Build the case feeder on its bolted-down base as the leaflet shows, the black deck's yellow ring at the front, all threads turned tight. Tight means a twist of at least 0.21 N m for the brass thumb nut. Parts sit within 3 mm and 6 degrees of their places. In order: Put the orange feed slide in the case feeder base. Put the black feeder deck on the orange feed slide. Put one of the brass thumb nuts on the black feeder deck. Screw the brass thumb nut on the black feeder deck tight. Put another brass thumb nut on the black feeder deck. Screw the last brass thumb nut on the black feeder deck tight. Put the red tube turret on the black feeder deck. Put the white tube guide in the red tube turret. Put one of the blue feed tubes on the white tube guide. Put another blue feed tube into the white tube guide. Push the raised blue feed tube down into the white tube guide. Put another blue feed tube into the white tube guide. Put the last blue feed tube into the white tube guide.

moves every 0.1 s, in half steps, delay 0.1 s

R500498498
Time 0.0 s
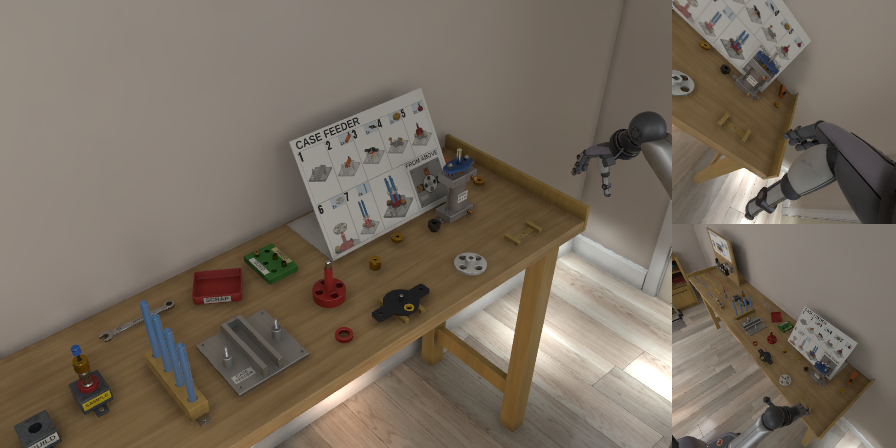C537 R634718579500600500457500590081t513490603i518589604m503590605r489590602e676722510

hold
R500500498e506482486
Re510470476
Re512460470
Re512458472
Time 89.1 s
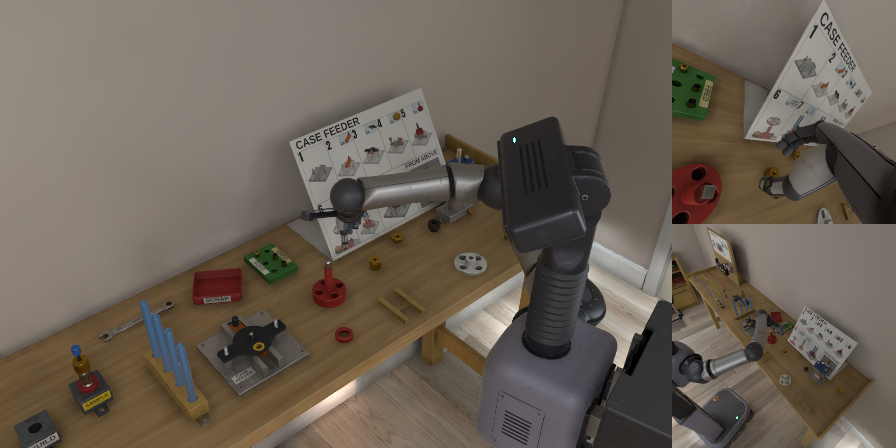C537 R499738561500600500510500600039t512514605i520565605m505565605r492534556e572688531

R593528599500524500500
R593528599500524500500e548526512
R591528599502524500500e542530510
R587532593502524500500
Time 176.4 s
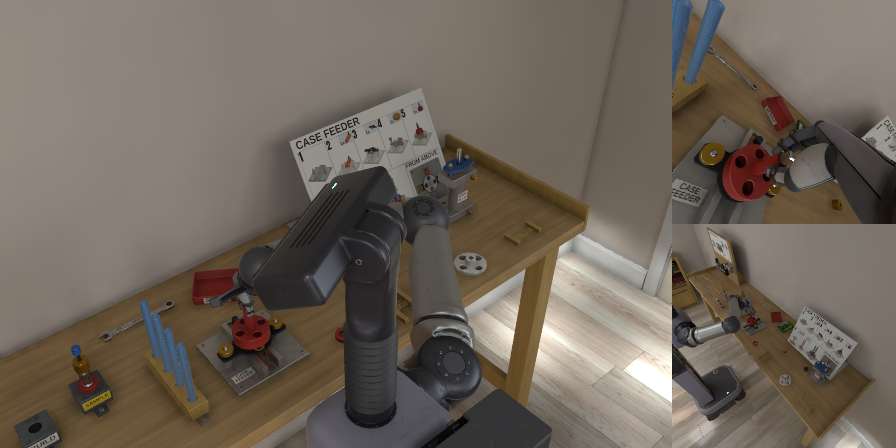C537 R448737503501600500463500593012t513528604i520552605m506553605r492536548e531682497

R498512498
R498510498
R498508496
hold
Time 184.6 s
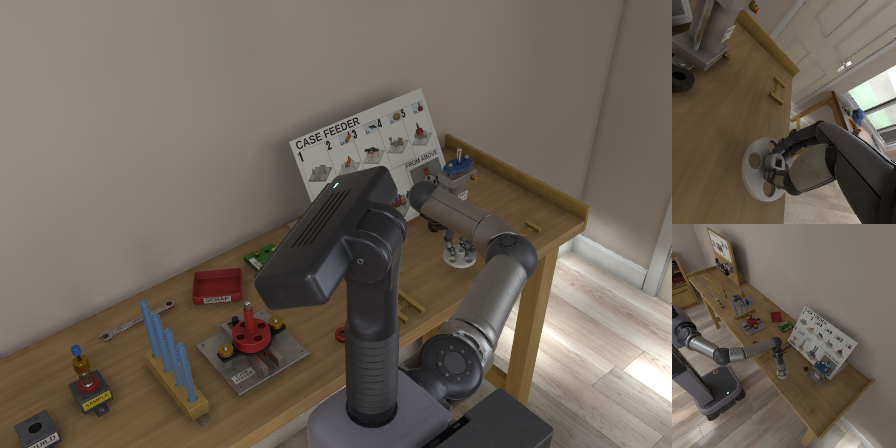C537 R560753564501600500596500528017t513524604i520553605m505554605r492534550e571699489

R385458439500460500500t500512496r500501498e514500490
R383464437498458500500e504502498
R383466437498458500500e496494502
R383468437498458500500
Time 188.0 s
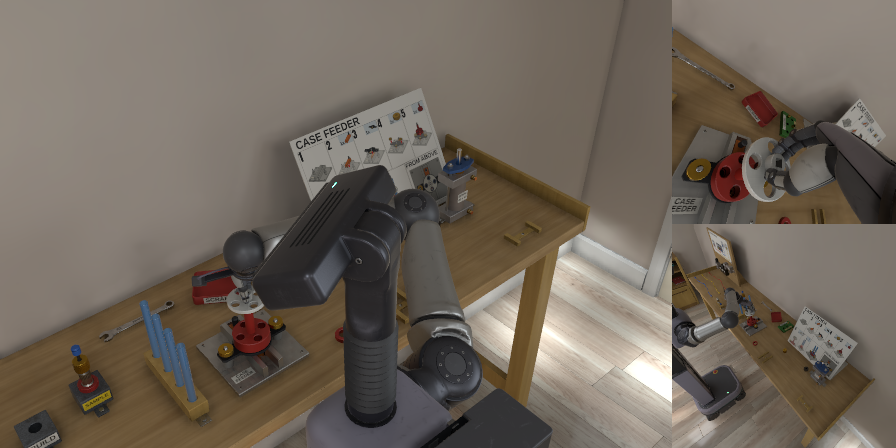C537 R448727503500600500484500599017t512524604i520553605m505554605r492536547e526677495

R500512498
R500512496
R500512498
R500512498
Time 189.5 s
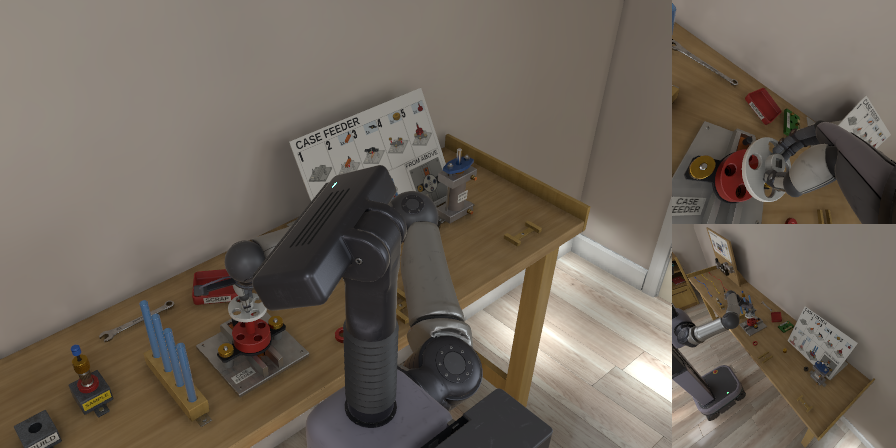C537 R448732503500600500484500599021t512522604i520555605m505556605r492536547e526679496

Rt500498500i500504500m500503500r500499502
Rm500502500r500499504
Rt501499500i500502500r500499504
Rr500499505
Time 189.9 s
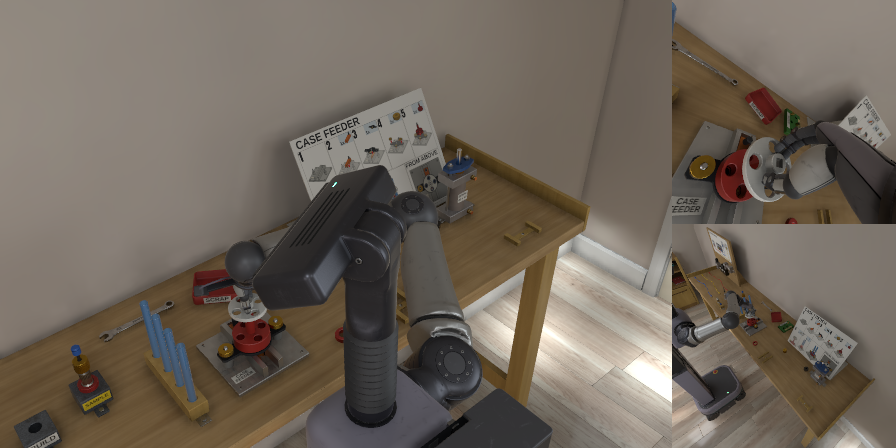C537 R448732503500600500484500599028t512519604i520559605m505560605r492535548e526679496

R498492498r500499505
R498480498
R496464492e498492496
R490452482r500500501
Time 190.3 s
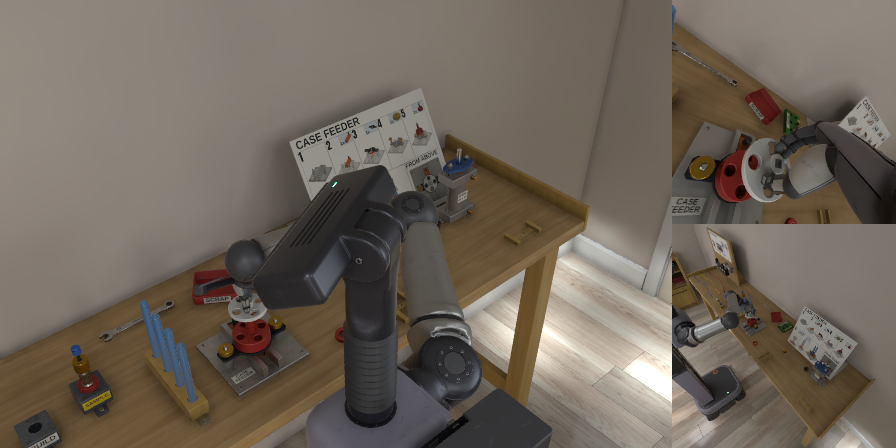C537 R448731503500600500484500599030t513518604i520560605m505560605r492534554e526679495

R476452462
R455458436
R439466417e426474473
R431474405e416478467
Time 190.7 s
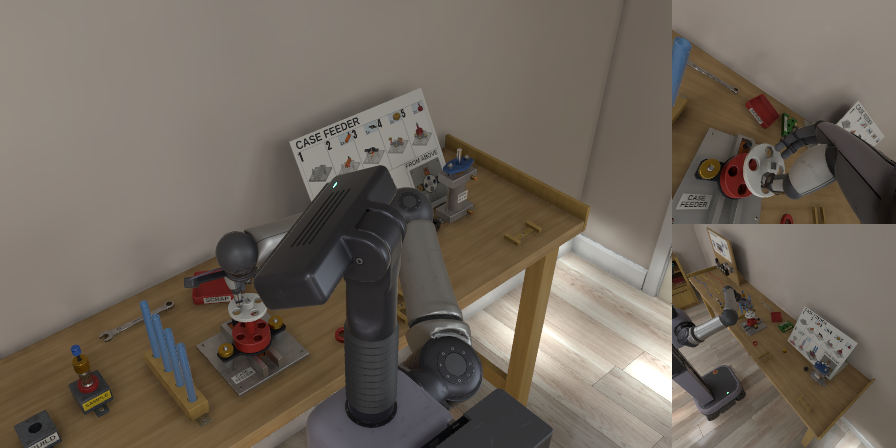C537 R445724498500600500484500599030t513518604i520560605m505560605r492534555e522675493

R431478403e412482463
R431480403e414482457
R437482409500500502500e420486455
R445486420e432486453
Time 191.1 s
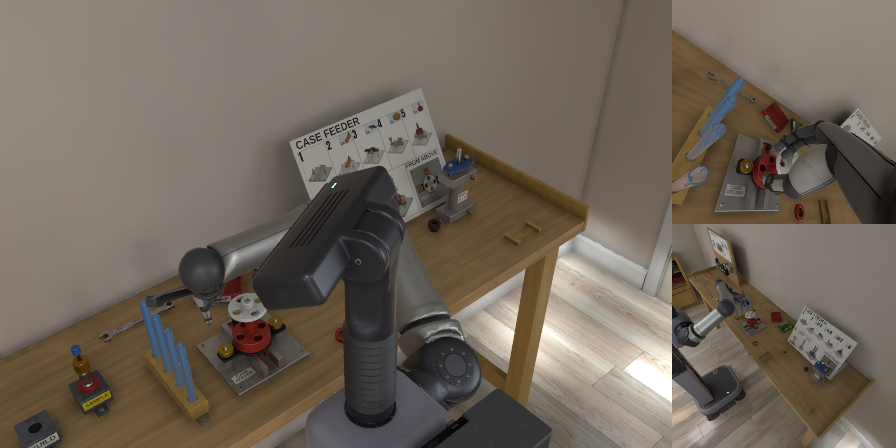C537 R433719481500600500484500599030t513518604i520560605m505560605r492534555e507671487

R457490436e450480454
R468492454e464478460
R480496470e478482472
R490498484
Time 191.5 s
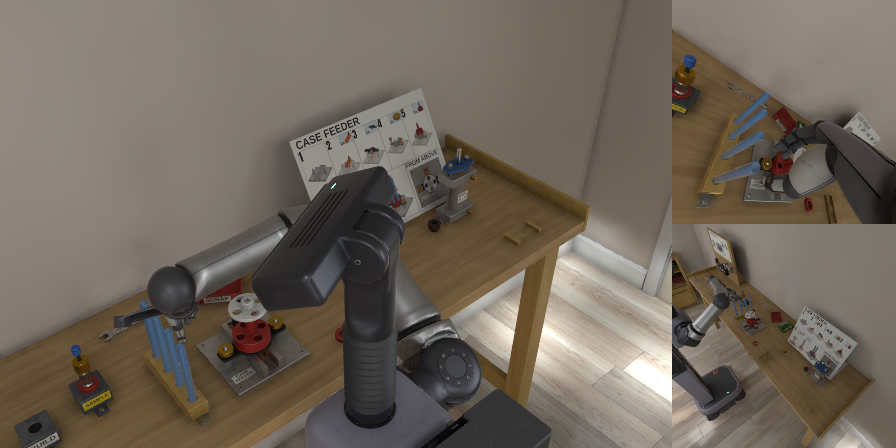C537 R425718469500600500484500599030t513518604i520560605m505560605r492534555e497668479

hold
hold
hold
hold
hold
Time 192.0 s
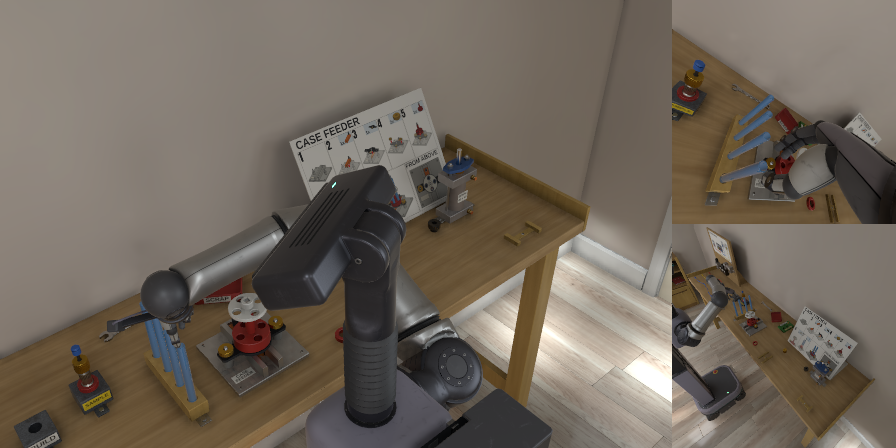C537 R423717468500600500484500599030t513518604i520560605m505560605r492534555e496667477

R502498500
hold
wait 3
R500514498500502500500t500502500i500499500m500499500
R500530498t500506499i500497499m500497499r500500499
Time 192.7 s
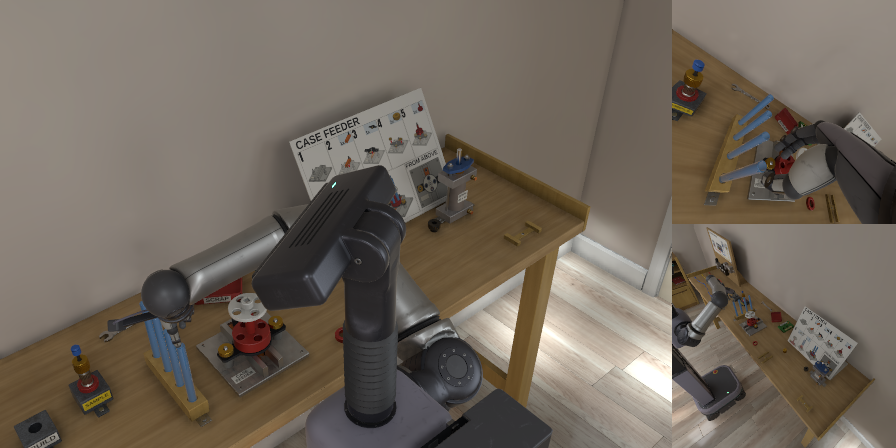C537 R424717468500600500484500599030t513518604i520560605m505560605r492534555e496667477

R500544498t500502500i500499500m500499500r500500501
R500548500t500506499i500497500m500498500r500500499
R500542498t500499500i500501500m500501500r500500501e490520506
R500532498t500505500i500498500m500498500r500500499
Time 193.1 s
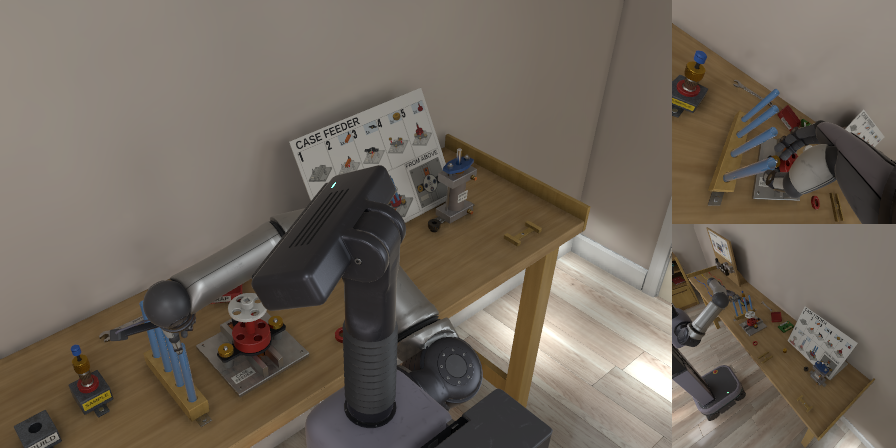C537 R423724468500600500485500599024t513522604i520559605m505558605r492534555e495669478

R500518498t500500501i500499500m500499500r500500501
Rt500505499i500497500m500497500r500500499
Rt500497500i500500501m500500501r500500501
R500500498i500501500
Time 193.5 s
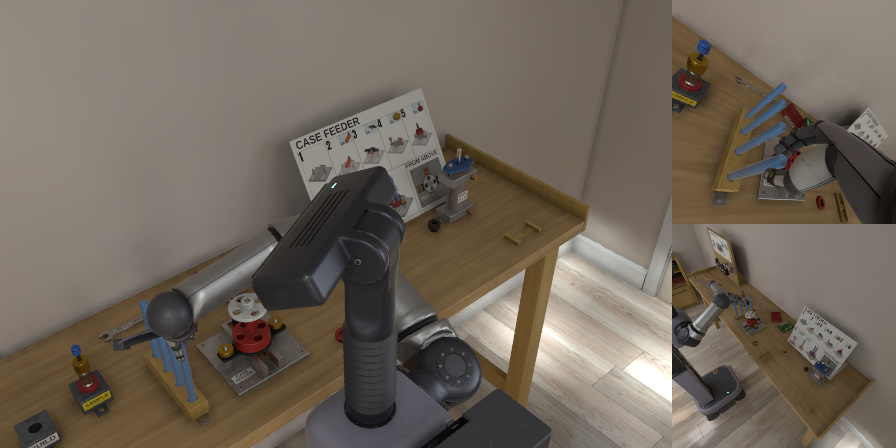C537 R423728468500600500485500599020t513524604i520557605m505557605r492534555e494671478

hold
Rt500502501i500495500m500495500
Ri500496500
Rt500504500i500495500m500494499
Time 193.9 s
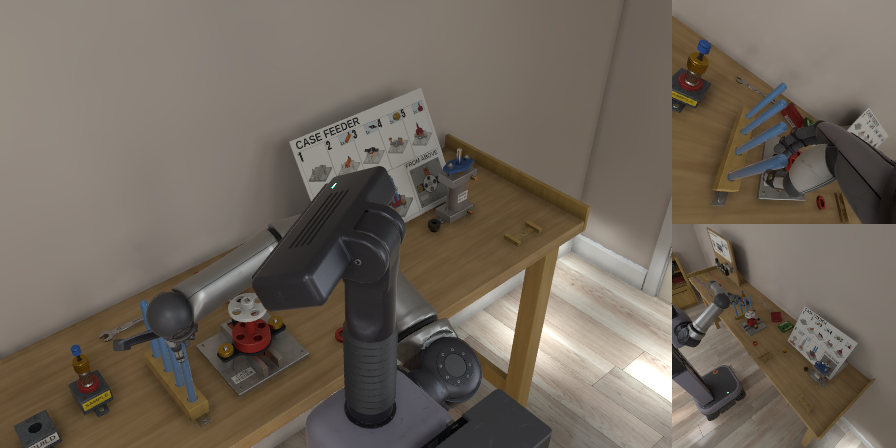C537 R423728468500600500485500599022t513522604i520557605m505556606r492534556e494671478

Rt500505500i500495500m500494500
Rt500505500i500495500m500495500
Rt500505500i500495500m500495500
Rt500502499i500499499m500499499
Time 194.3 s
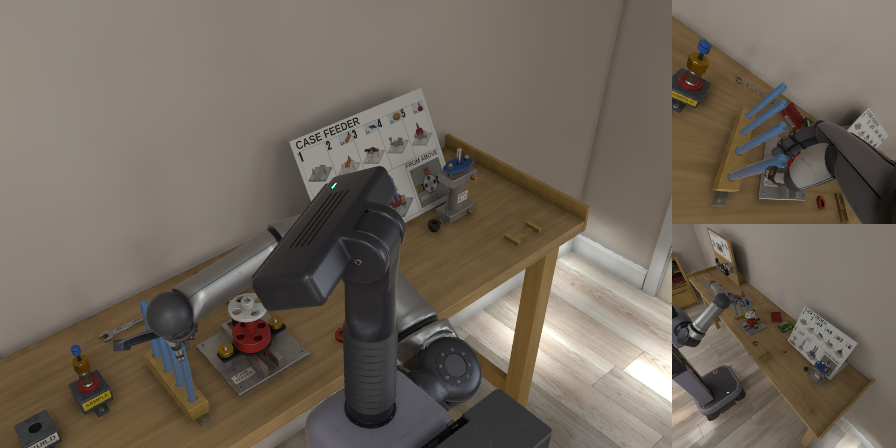C537 R423728468500600500485500599011t513526605i520550606m505549606r492534556e494671478

Rt500506498i499498499m500497498r500500499
R500498498t500509497i499497499m500496498r500500497
R500486498
R500470498
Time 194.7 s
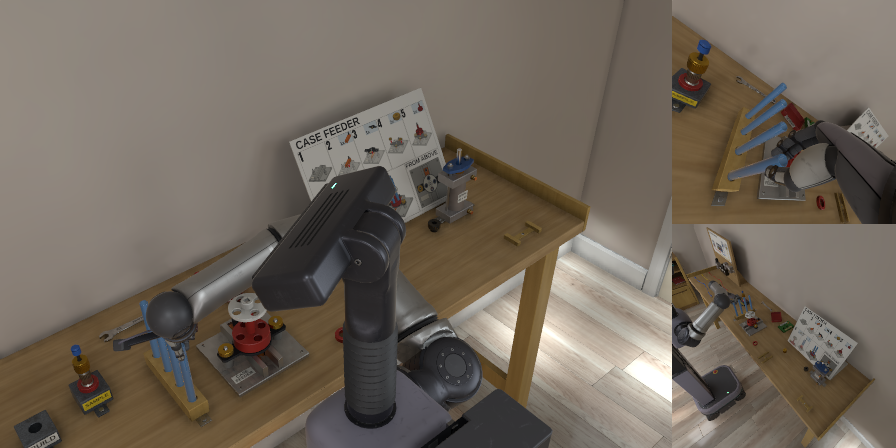C537 R423728468500600500485500599009t513527605i520550605m505549605r492534555e494671478

R502448500r500500498
R506432506r500500498e516476494
R520422524e532476504
R536416544r500500498e550476516
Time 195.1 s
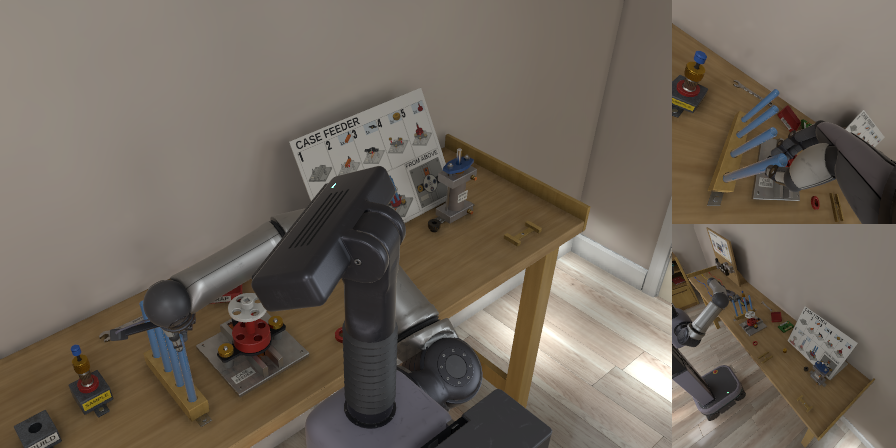C537 R424721468500600500485500599009t513528604i520550606m505549606r492534552e496668477

R549414560
R557414568e574462509
R557416570502500498500t500507498r500501498
R559416569
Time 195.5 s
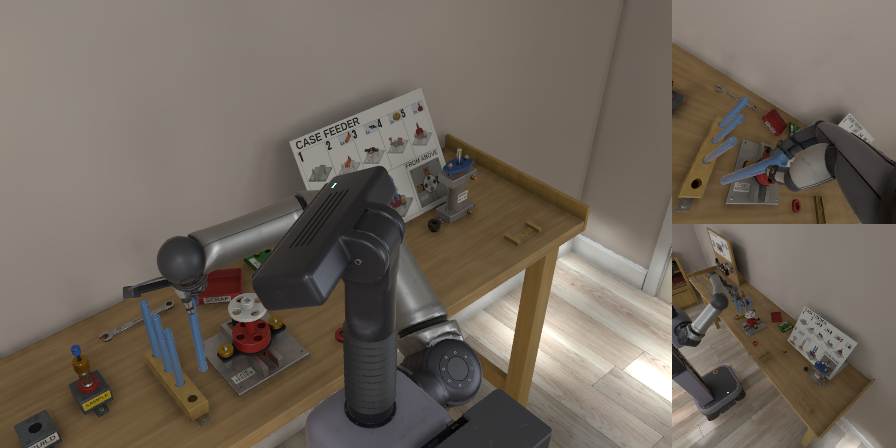C537 R431706477500600500485500599009t513528604i520550606m505549606r492534550e506663480

R559418571
R561424575
R565438579e564502517
R567456581e564510521
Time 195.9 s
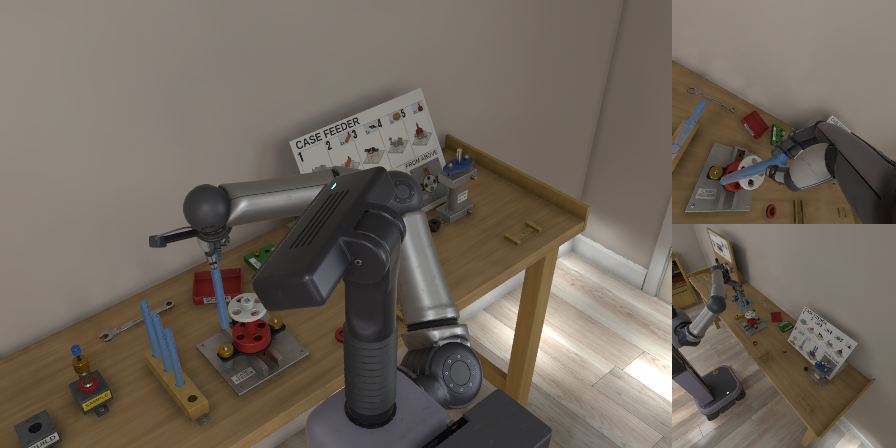C537 R441692490500600500485500599009t513528604i520550606m505549606r492535548e519659481

R561476575e558516521
R549496562e548516518
R530514538e532516514
R514524516
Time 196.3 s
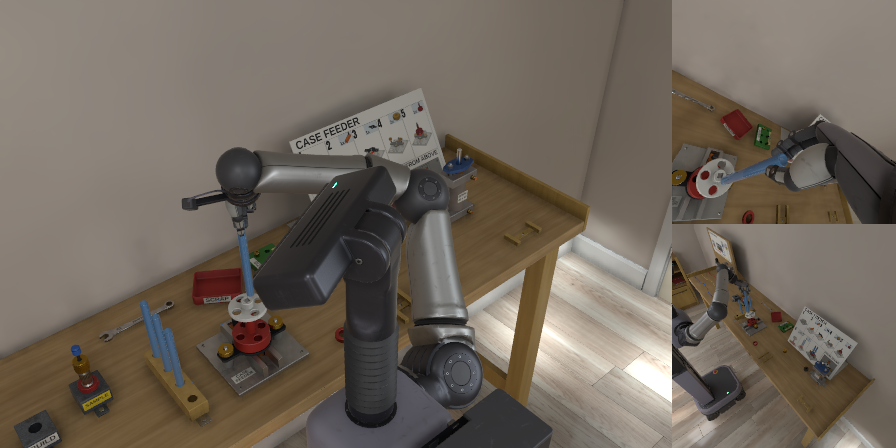C537 R452687504500600500485500599009t513528604i520550606m505549606r492535548e529661485

hold
R498510498
hold
hold
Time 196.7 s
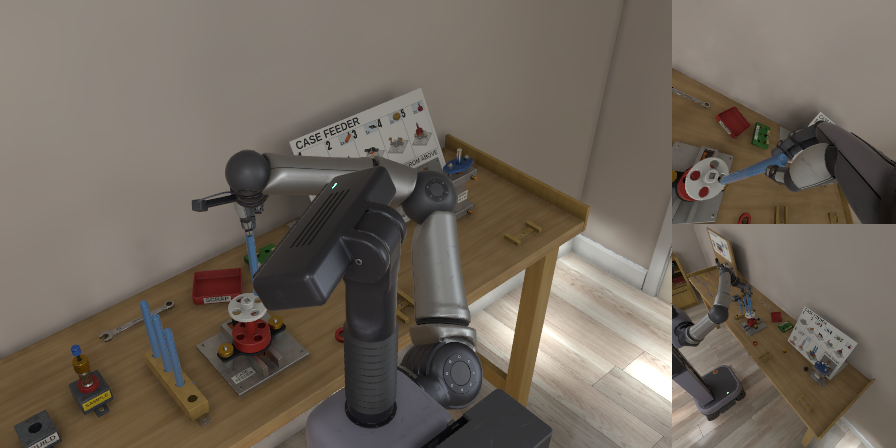C537 R453690507500600501485500599009t513528604i520550606m505549606r492535548e531663486

hold
R500498496
hold
R500502496
R500512498504500502500
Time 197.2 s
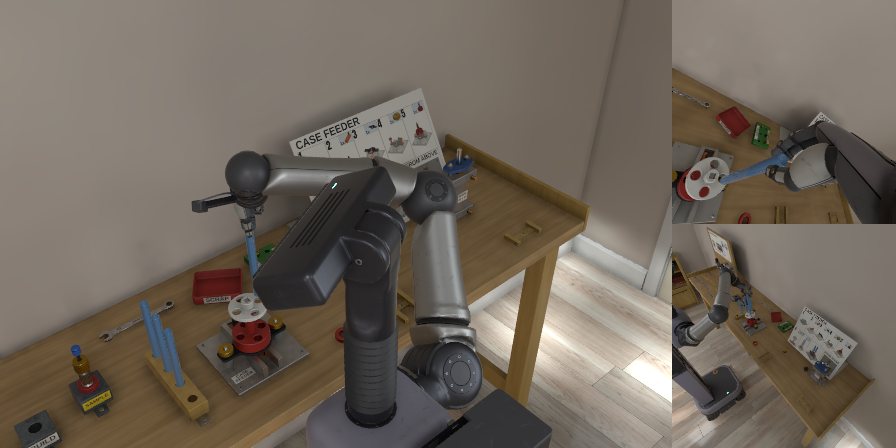C537 R453690506501600501485500599009t513528604i520550606m505549606r492535548e531663486

R500520498506500504500
R500522498
R500518498
hold
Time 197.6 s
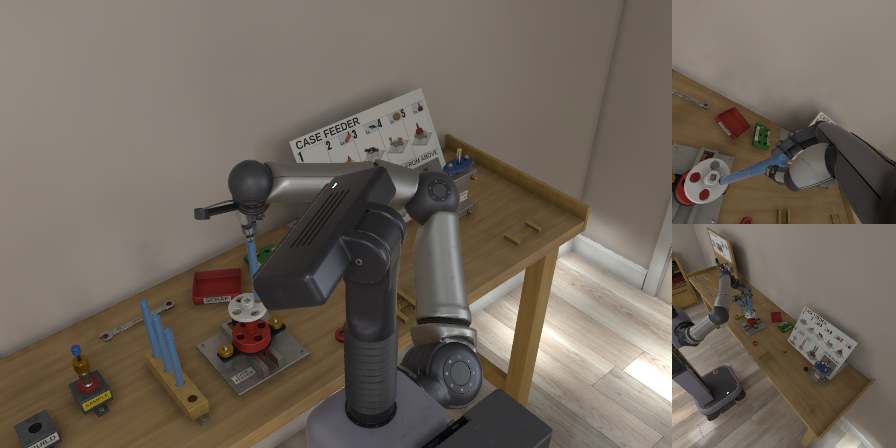C537 R454694507499600503485497599009t513528604i520550606m505549606r492535548e533663487

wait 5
R498498496
hold
hold
hold
hold
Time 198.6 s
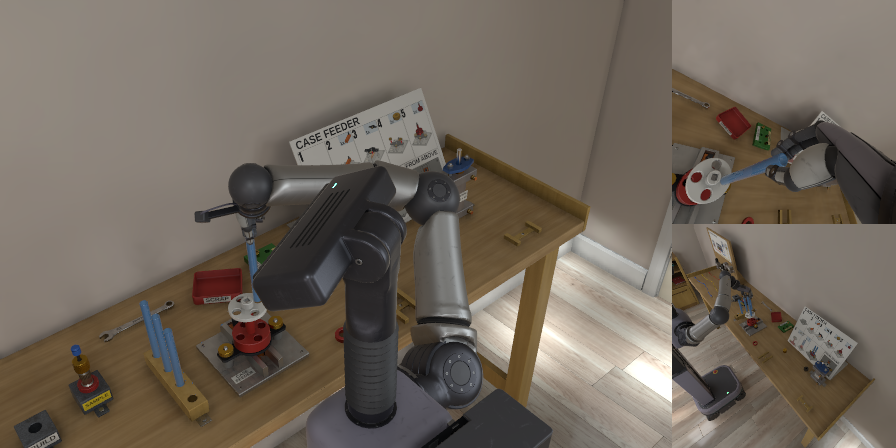C537 R453694506499600503485497599009t513528604i520550606m505549606r492535548e533664487

R500502500
R500504502
R500508502
R498510500
R498510498
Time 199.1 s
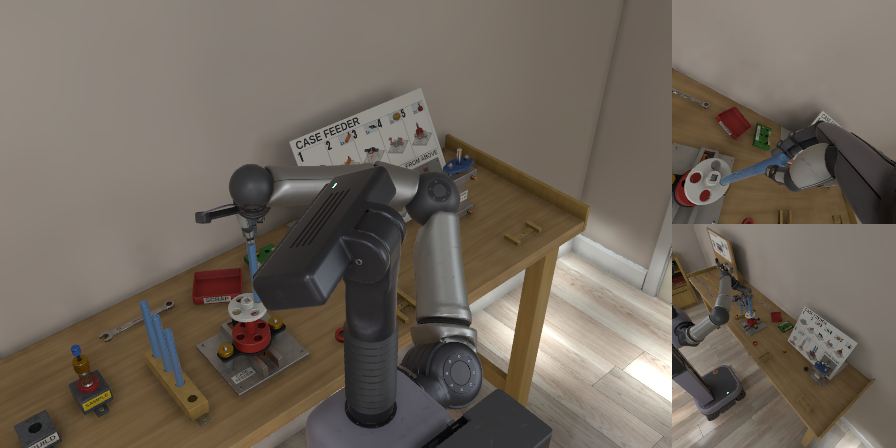C537 R454695507499600503485497599009t513528604i520550606m505549606r492535548e533664487

R498510498
R500510498
R500510498
hold
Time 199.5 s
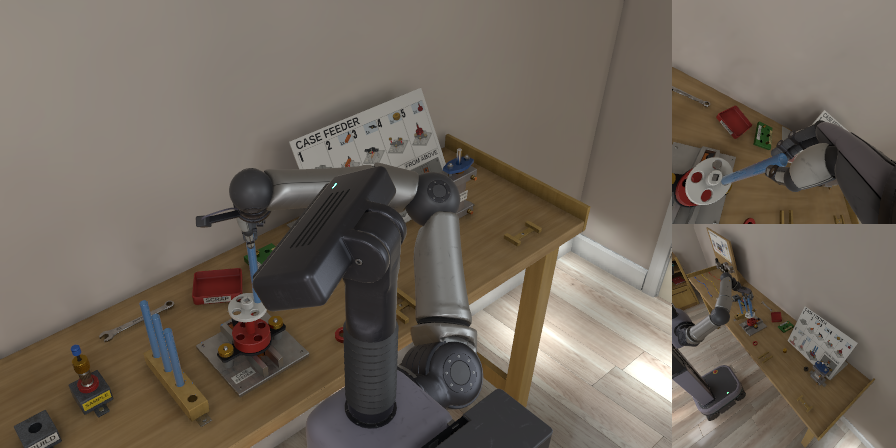C537 R453697507499600503485497599009t513528604i520550606m505549606r492535548e533665488

hold
hold
R498518496
R498540496e500516512
R500558496e502524516
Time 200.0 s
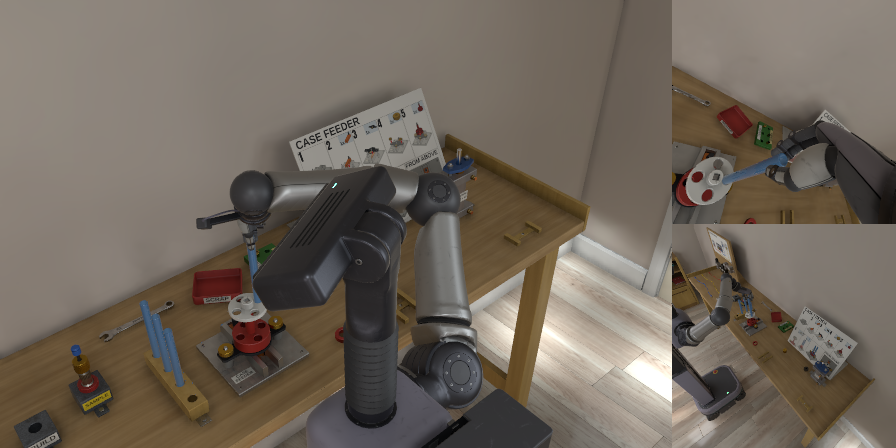C537 R453699507499600503485497599009t513528604i520550606m505549606r492535548e533665488

R500562498t499506498i499496498r500501500
R500556498
R498548498
R498540498
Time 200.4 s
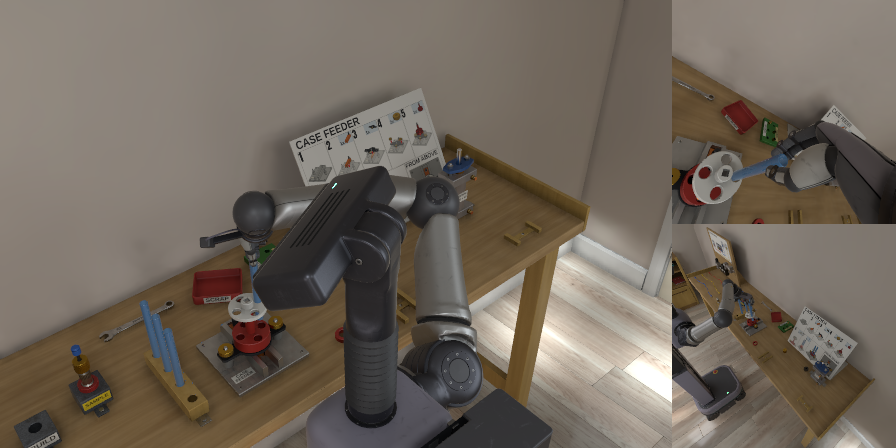C537 R453709507499600503485497599009t513527604i520549605m505548606r492535548e533669491

R498534496
R500528498
R500528498
R500522500
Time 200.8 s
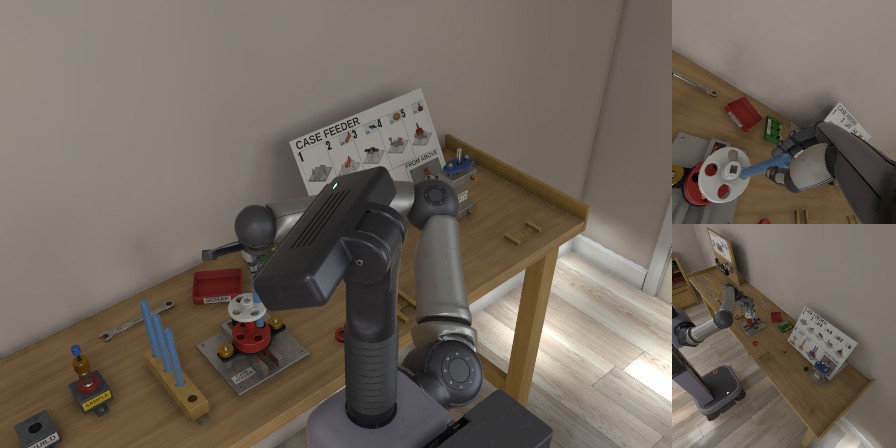C537 R453715507498600503485496599009t512527604i520549605m505548605r492536548e533670491

hold
hold
Rt502507499i500498500m500497499
hold
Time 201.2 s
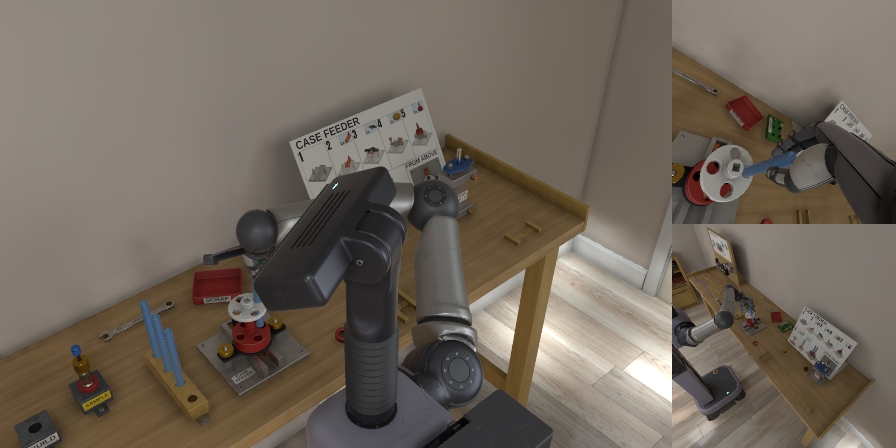C537 R454717507498600503485496599009t511527604i520549605m505548605r492536548e533671492

R498500500500500500500
hold
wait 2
R498500498t502508498i499497499
hold
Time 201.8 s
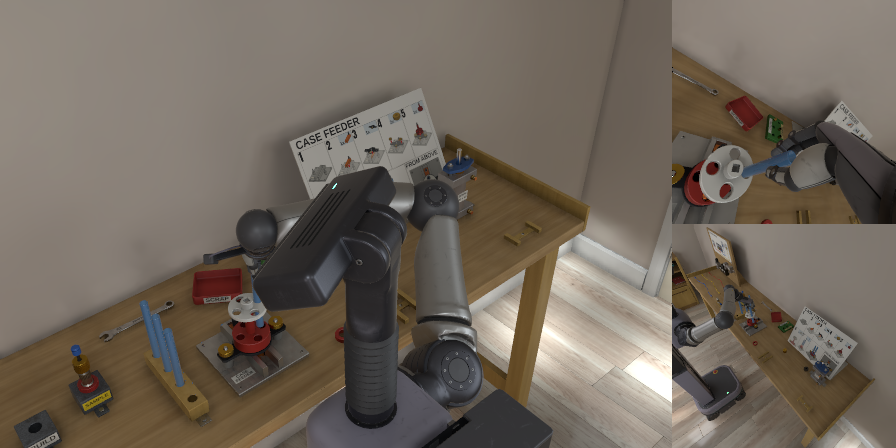C537 R454717507498600503485496599009t512527605i520549605m505548605r492536548e534671492

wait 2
Rt501507498
Rt501503499i500498499m500499499
Rt500499500i500501500m500501500
Rt500498500i500502500m500502500
Rt500497500i500503500m500503500
Rt500496500i500504500m500504500
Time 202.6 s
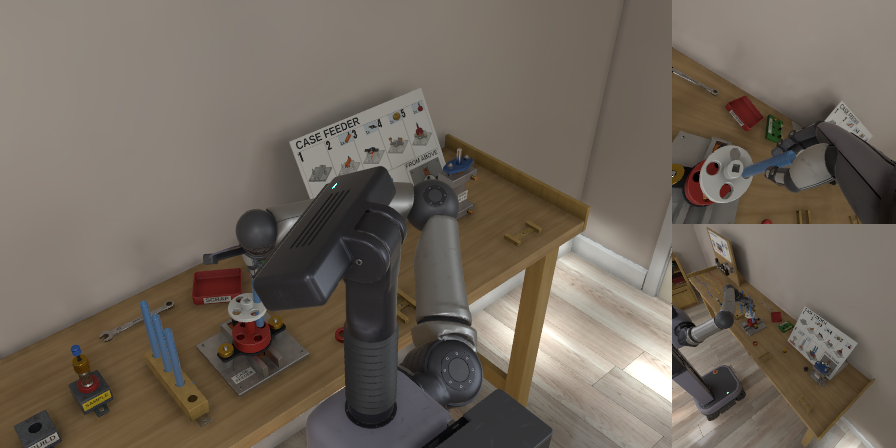C537 R453717507498600503485496599011t513526605i520551605m505549605r492536548e533671492

R500498498i500505500m500506500r500499502
Rr500499504
Rr500499505
Rr500499504
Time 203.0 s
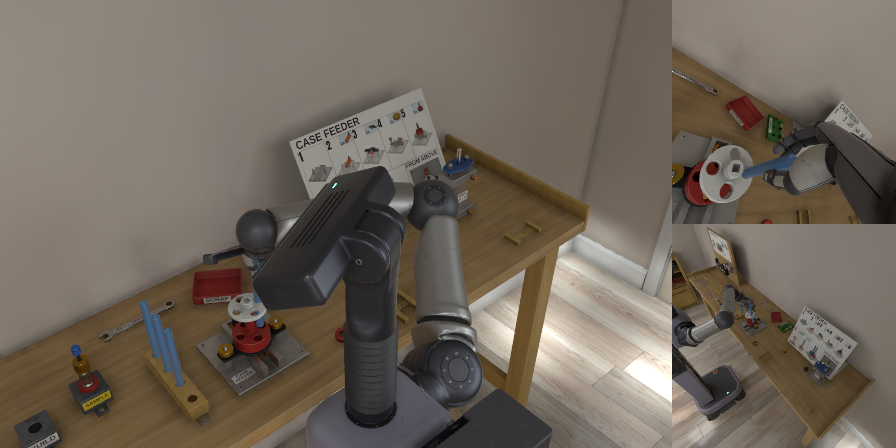C537 R454717507498600503485496599020t512522605i520555605m505555605r492535550e534671492

Rr500499503
R498492498
R498482498
R494466496500498498500r500500501
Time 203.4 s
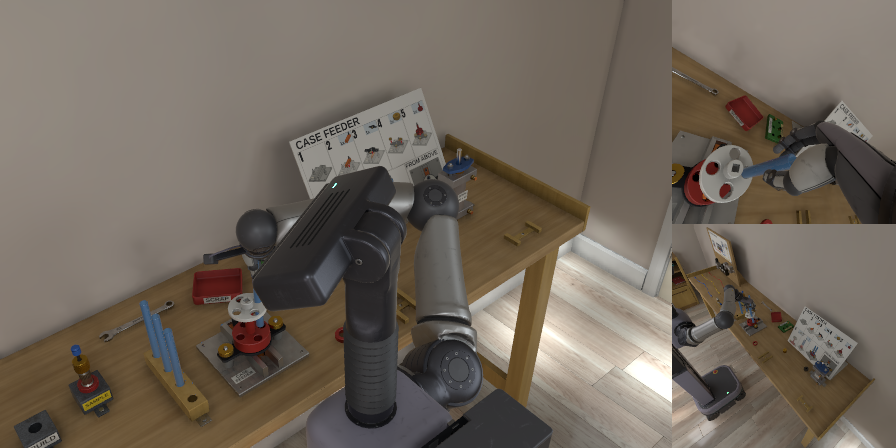C537 R454717507498600503485496599021t512522605i520556605m505556605r492533555e534671492

R492450492500494498500t500501500
R476452480500482498500
R456472464500466498500
R438498451500452498500e472504502
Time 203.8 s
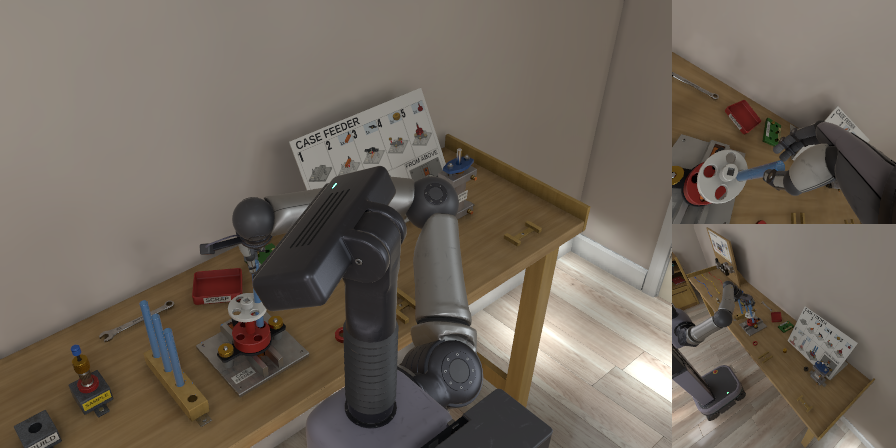C537 R452710506499600503481497598021t512523605i520556605m505556605r492533555e533668490

R430512445500446498500e468512506
R425520443498444500500
R425520443498442500500
R425520443498442498500
